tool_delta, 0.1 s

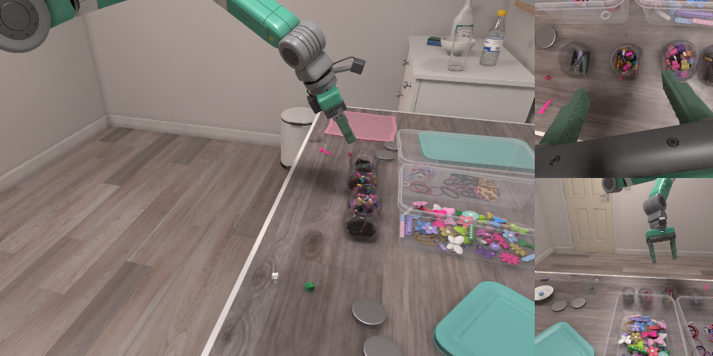R 183 365 829, 51 86 9, 4 8 -100, 80. Camera 559, 0 52 86, 100 0 0

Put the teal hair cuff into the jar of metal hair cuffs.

R498501487501499500500
